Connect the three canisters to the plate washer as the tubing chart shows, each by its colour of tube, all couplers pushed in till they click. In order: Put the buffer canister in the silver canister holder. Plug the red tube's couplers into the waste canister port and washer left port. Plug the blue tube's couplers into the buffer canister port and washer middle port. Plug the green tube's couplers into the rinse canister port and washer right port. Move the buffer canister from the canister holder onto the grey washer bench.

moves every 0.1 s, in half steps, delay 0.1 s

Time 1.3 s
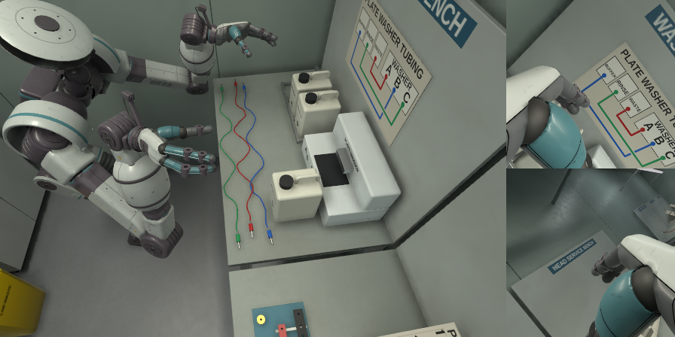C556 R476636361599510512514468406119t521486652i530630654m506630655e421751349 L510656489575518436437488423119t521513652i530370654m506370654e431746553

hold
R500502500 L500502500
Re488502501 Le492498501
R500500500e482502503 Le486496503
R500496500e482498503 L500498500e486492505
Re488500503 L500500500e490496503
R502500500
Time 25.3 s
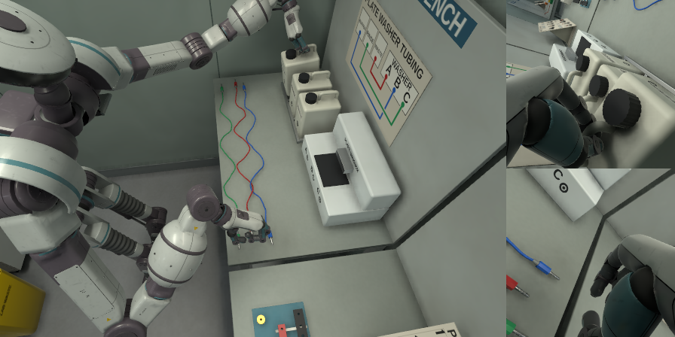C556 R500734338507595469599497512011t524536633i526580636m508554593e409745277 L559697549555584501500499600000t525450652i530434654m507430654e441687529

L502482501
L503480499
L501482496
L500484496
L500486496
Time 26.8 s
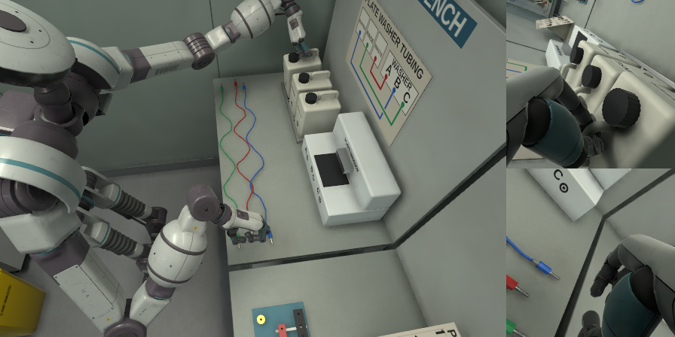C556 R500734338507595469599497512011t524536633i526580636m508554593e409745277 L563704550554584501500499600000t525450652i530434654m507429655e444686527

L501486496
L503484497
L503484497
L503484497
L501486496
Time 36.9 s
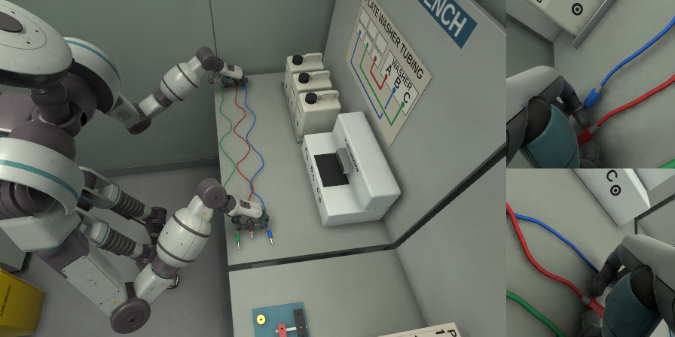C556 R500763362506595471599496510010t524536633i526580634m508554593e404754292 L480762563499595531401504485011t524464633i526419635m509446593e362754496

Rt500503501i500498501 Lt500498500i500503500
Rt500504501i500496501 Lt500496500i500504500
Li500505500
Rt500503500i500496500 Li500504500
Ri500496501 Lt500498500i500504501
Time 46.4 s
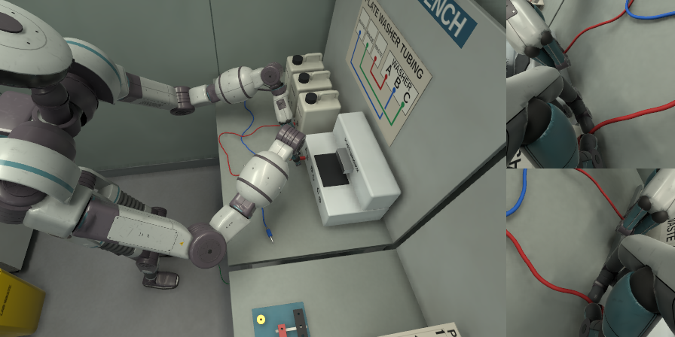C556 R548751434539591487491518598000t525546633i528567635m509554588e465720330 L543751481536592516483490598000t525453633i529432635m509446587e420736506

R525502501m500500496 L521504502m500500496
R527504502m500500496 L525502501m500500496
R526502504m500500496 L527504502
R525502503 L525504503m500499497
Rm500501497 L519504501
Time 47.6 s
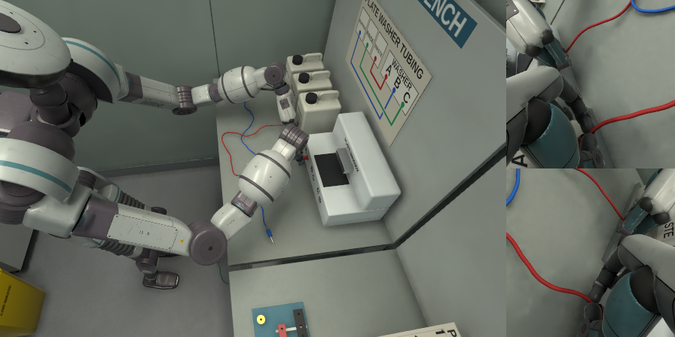C556 R551751434540591487491518598000t525546633i528567635m509555579e466718332 L546750481536592516483490598000t526453633i529432635m509444579e423734505

R464474494t500490501i499513501m500499512 L457460496t500511501i498488500m500501512e479504511
R459452490t500488502i498512501 L448440512500496500500t500511501i497487500e475498520
R465444480500504500500t500492501i499507501m500500506 L449442538500486500500t500507501i498492501m500500506e467496530
R471454459502514501500t500498500 L449464564498472499500e445504530
R470474433504524501500 L449488581496458499500e428516525
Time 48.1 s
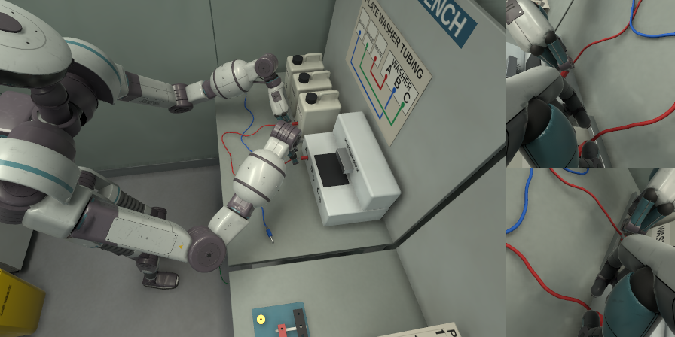C556 R543742432540591487492517598011t524536634i526581635m509554592e465719327 L536740484536592517479490597011t524464634i526419635m509446592e416735509

R468488410506538500500 L448498589494446498500e420522518
R466492401507546498500 L445498586494440498500e422526506
R467498403507550498500 L448498583494436498500e431526496
R472500407507552498500 L454500581495436496500e439526487
R473504414509552499500 L458504576497436497500e447528482
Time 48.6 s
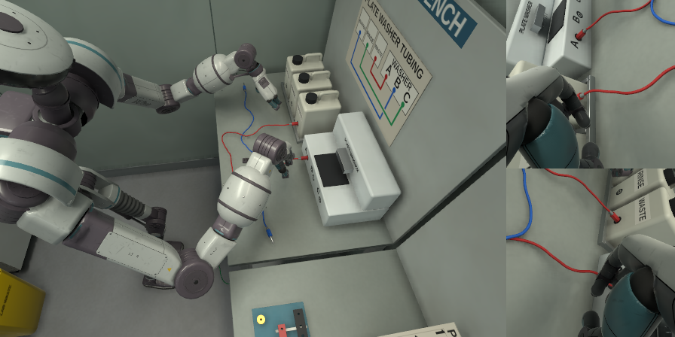C556 R535739410535592480524511596011t524536633i526581635m509554593e455727310 L523738505527592527438495578012t524464633i526419635m509445593e398740513

R475502415507554498500 L459504576496436499500e457526477
R475504415507554498500 L458502574496436499500e467526474
R474502417507554498500 L458500574497436497500
R473502414507552498500 L456504575497436497500
R474500413508552497500 L457502578497436497500
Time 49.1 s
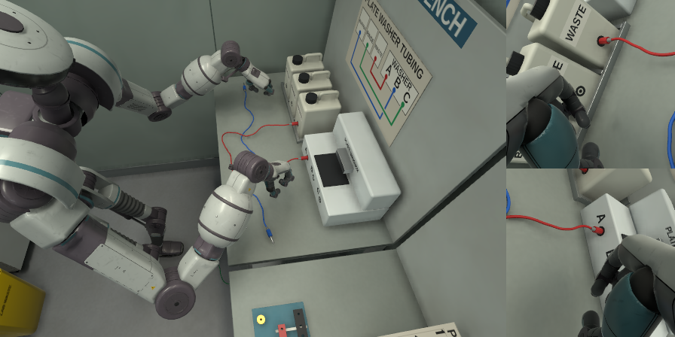C556 R528739389525593474565504576011t524536633i526581635m509554593e441736298 L512739524512593534406500534012t524464633i526419635m509445593e387747507

R472502407506552496500 L455502583496436499500
R471506403505552498500 L451504586496436499500
R473510404504546500500 L450506590498440499500e501512477
R474518413504538500500 L448512589498446499500e499510480
R478530429503526499500 L456524579500460500500
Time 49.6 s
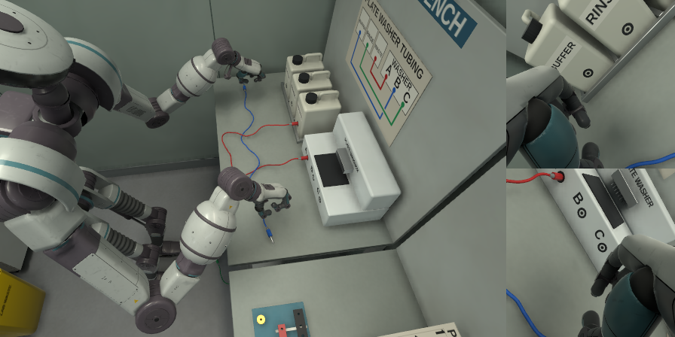C556 R521740365515595472591498542011t524536633i526581635m509554593e427742290 L499740545497595531402503480012t524464633i526419635m509445593e385751501

R483540450500514500500 L463542563500474500500
R491542473 L478548539502486501500
R498536489 L491544518
R500524496 L499530504
hold
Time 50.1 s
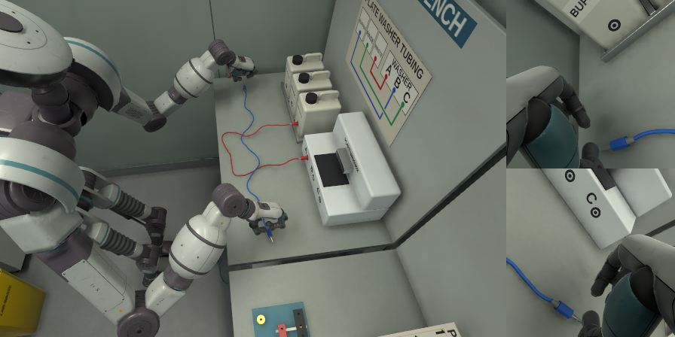C556 R517749354512595472595497530011t524536633i526581635m509554593e416745284 L491748559491595529409504460012t524464633i526419635m509445593e381753498

R500502500
hold
hold
R500520506 L502514494500514500500
R500538515 L503528486500526500500
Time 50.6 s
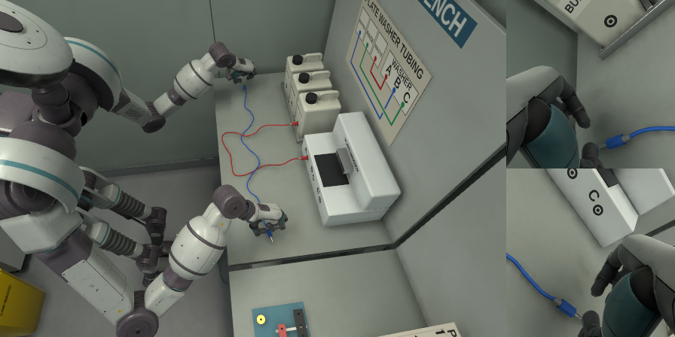C556 R517750354512595472595497530011t524536633i526581635m509554593e416745283 L491750559491595530409504460012t524464633i526419635m509445593e380753497

R498548516 L500538485500534500500
R500540511 L500538489498534499500
R500534504 L500536496498524499500
R501530503 L501532498498514499500
R500522500 L501526498
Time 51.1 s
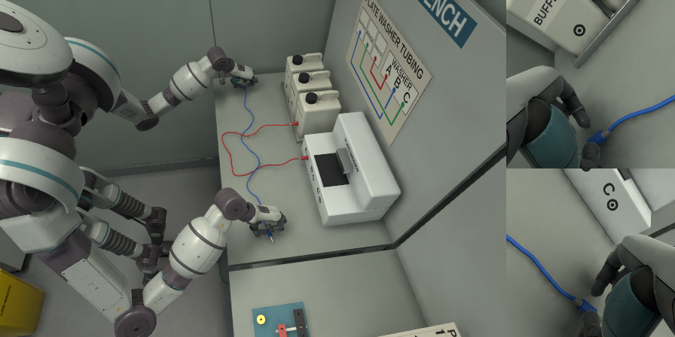C556 R517760356512595472595497530011t524536633i526581635m509554593e412748285 L492758556498595531402503483012t524464633i526419635m509445593e371752499

R500516500 L500520500
hold
L500504500
hold
Rt500499500
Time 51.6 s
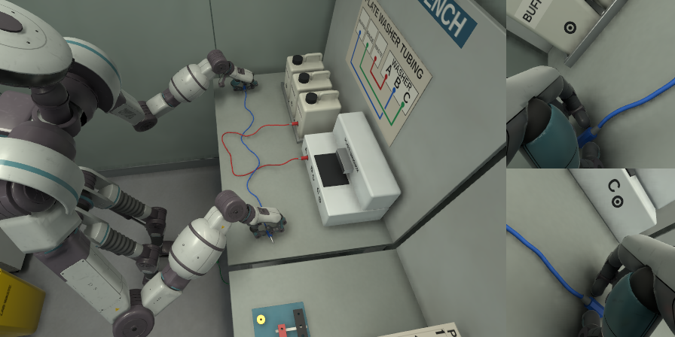C556 R517763356512595472595497530011t524536633i526581635m509554593e411748285 L492762556499595530401503485012t524464633i526419635m509445593e370753498

hold
Rt500504500i500497500 Lt500496500i501504500
Ri500496500 Lt500494500i501505500
Li501505500
Ri500496501 Li500505500
Ri500496501 Li500504501
Rt500502500i500496501 Lt500502500i500501501
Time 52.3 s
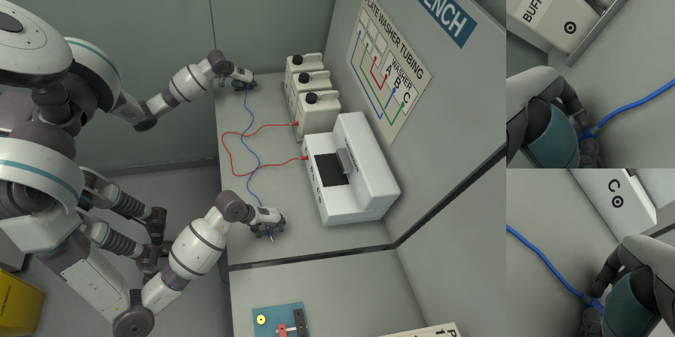C556 R517763357512595472595497530005t524540633i526576635m509554593e411748285 L492762556499595530401503485003t524459633i527426635m509445593e370753498

Rt500503500i500496501 Lt500497498i501504498m500500499
Rt500504500i500496501 Lt501490495i502509495m500501496
Rt500501499i500498499 Lt502485492i503514492
Rt501507496i501493496m500500497 Lt502487494m500500496
Rt502513493i502488493m500499496 Li502513494m500500496
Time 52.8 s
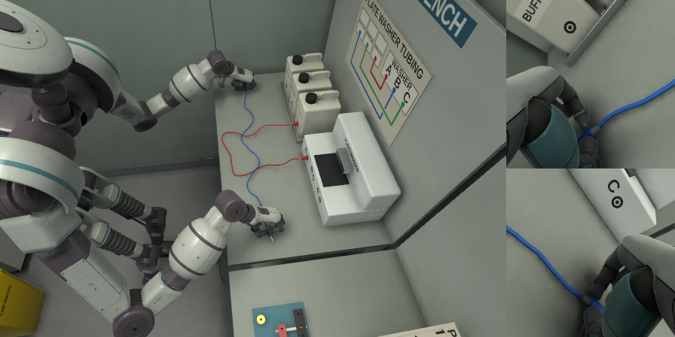C556 R517763357512595472595497530001t524542633i527573635m509554593e411748285 L492762556499595530401503485000t525457632i528428634m509446589e370753498

Rt502514493i502487493m500500496 Lt502486494i502514493m500500496
R500498500t502514494i503486494m500500496 L500494500t501488495i501513494m500500496
R500488500t502514494m500500496 L500484500t501490496i501510495m500500496
R501474503i503485493m500500496 L503472499502502501500t501491496m500500496
R502460505t502511496i501489494m500500496 L505462498501508503500t501495498i501506497m500500496
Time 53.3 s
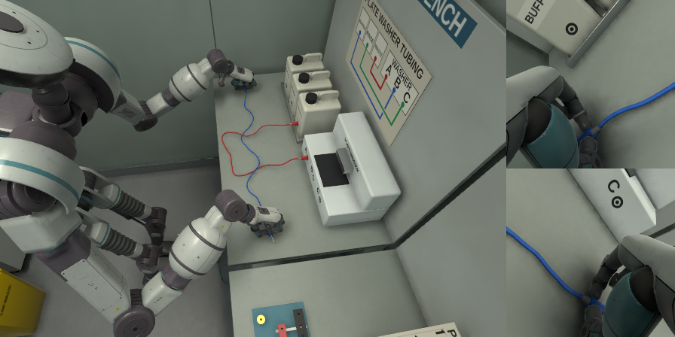C556 R517761356512595472595497530000t524544632i529572635m509554586e411748285 L492760556499595530401503485000t524457632i527428635m509446582e370753499

R507452516497492501500t502507498i500493496m500500496 L513458494504520506500m500499497e514480536
R514450529494480504500t502505498i500494496m500500496e553476501 L520456493505532508500t501494498i501507497e516468551
R524458544493466506500m500500497 L528464489506542511500t501495498i501506497m500498499e517460560
R530472555493458508500t502507497i501493496m500501498 L534472490508546514500t501493497i501508496e520454564
R529490558492454510500t502509496i501491495m500502498 L536484486508548514500t501491496i502509495e522456558
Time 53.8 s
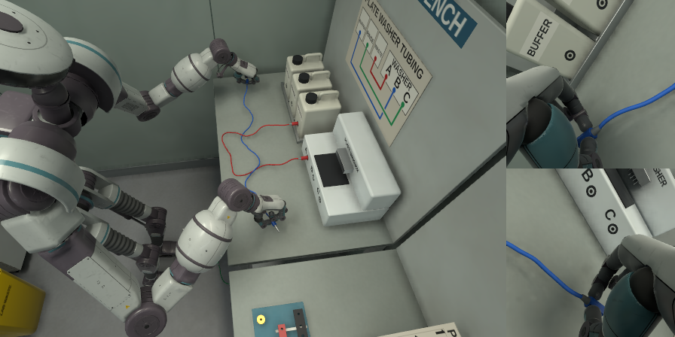C556 R521750363515594470589500545000t524543633i528572635m509554580e421744286 L497750554500594535401497510001t524457633i527428635m509444578e373746509

R529496557490454509500t502510496i501490495 L537488487508550514500t501489495i502511494e526456555
R526500553492454510500t502512495i502488494 L536496486506550513500t502488494i503512493
R526500553492452510500t502513494i502487493 L536498486506548513500t502487494i503514493
R525500551493452508500t503515493i503485492 L535500488506548511500t502486494i503514492
R525502551493452508500 L533500487508548512500t502485493i502516491
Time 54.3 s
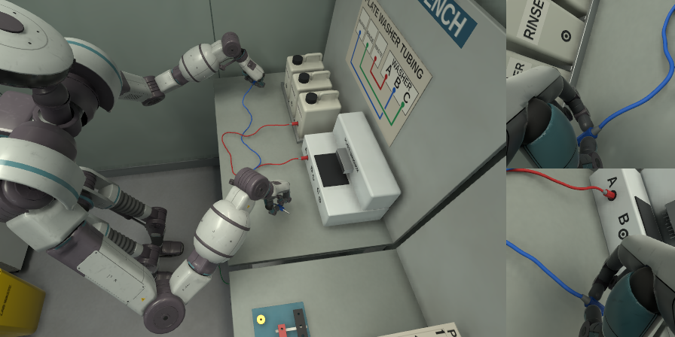C556 R528749377520593469563512576000t524543633i527572635m509556578e436736290 L505748551505591541414483549000t524457632i529428635m509444578e380735523

R524502548492454510500t503516493 L533502487508548514500e540460530
R525500551492454510500i500484491 L536500486508548514500e547462527
R527500551493454508500 L537502487506550513500e551462524
R528504554492452510500 L537504489506548513500e552462520
R534500556493454508500 L539502489506548513500e557462514
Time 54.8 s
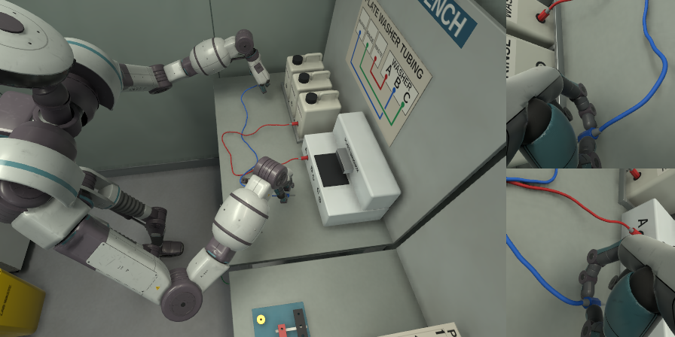C556 R535750390526592470527523594000t522545633i539569635m509556578e449728297 L514749548513589544445469578000t523456632i533429635m509444578e390725531

R539502558493456508500 L543502489508548512500t504485494e563464509
R540508556494462509500t507515492i492486490 L546506488508546512500
R542506551495472507500 L547506488506540511500
R539506543497482503500 L545504490503528508500
R533506532t506515493i500484490 L540506490t505486493i497516489
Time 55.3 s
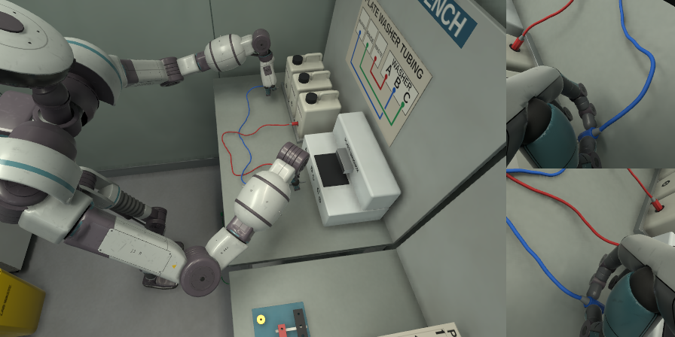C556 R545751404529592473494530595000t524544633i529572636m509556578e462719311 L526750545521588544481460590000t524456632i534429636m509444578e405716533

R521504519 L531504493
R510500508 L514500497500500500500t505489495i498513492
Rt504514493i492486490 L503498499t504490496i501510494
Rt505510495i491490493 Lt502493498i501507497m500500499
Rt503507497i491494496m500500499 Lt501493497
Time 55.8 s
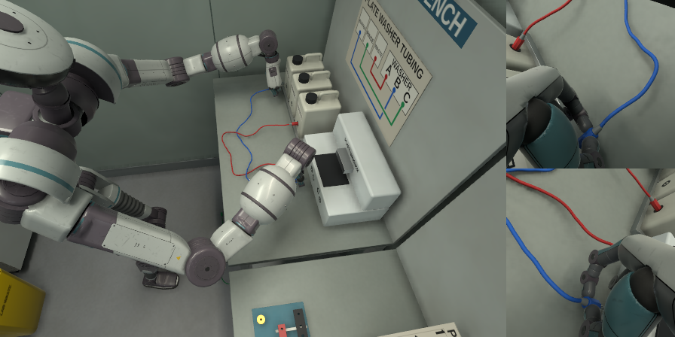C556 R549751408530592474492530595000t525544633i536570635m509556578e466716317 L531750544521588543484460590001t527457633i527429635m509444578e413715531

Li501506497
Ri500494497 Lm500500501
Ri501494497m500500501
hold
R502500501501496503500 L502500501501504503500
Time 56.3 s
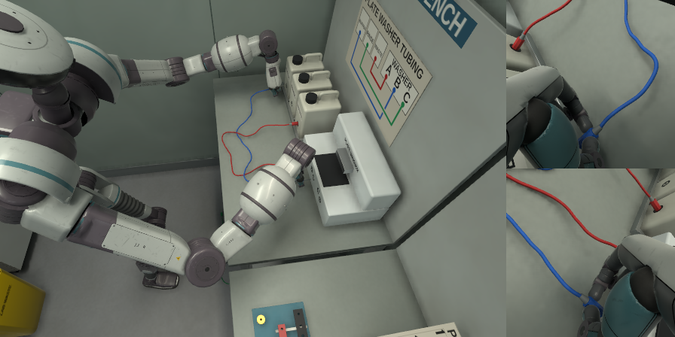C556 R549751408530592474492530595001t526543634i527572635m509556578e465717317 L531750544521588543484460590001t526458634i527429635m509444578e413715531

R506500502500492504500 L507500503500508506500
R509500505500490506500 L510500506499510508500
R510500506499490508500 L510502506498510510500
R511500504500492506500 L511502504500508506500
R512498503 L510500502
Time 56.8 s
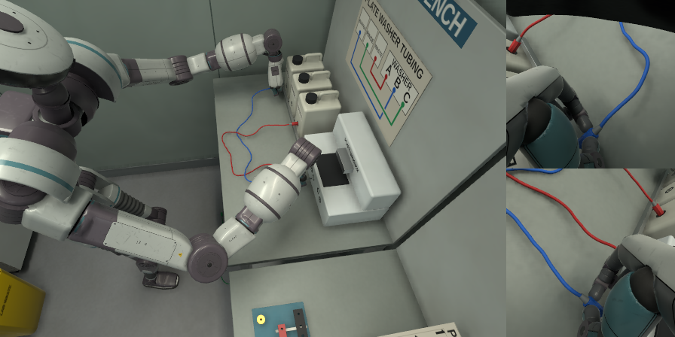C556 R550752409527593476484529594001t526543634i527572635m509556578e467715319 L532751545519589541493459591001t526458634i527429635m509444579e417712530

R510498502500498500500 L510498502
R511500500 L511498500
R513500501 L513498501
R514502501 L513500501
R512500502 L512500502
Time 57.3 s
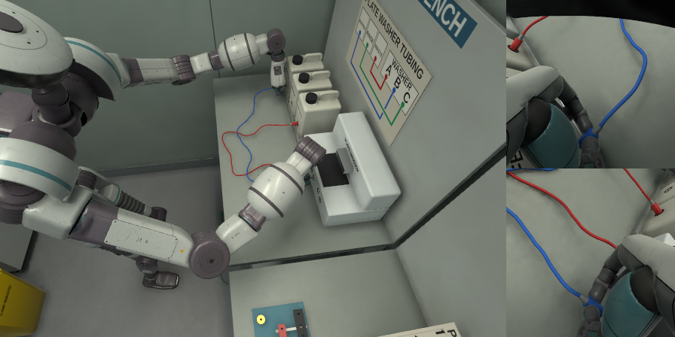C556 R553751409527593476483529594001t526543634i527572635m509556578e469713321 L535750546519589541494459591001t526458634i527429635m509444579e421711529

R512500503 L512500503
R513500501t500509496i501492496 L512500502
R516500502t500511495i502490495 L513500501t500492496i501508496
R516502502t499512494i502489494 L513502501t500490495i502509495
R513502501t499514493i503487493 Lt500488495i502511494
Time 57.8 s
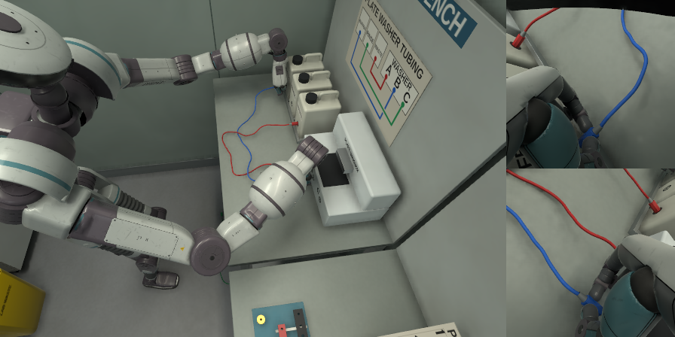C556 R555751409527593476483529594000t529543633i527571635m509556578e470711323 L537750546519589541494459591001t527458633i527429635m509444579e424710528

R502502501t498516492i503485492 L502502501t500486494i502513493
R503502499 L500502500t501485493i503514492
hold
hold
L501502498
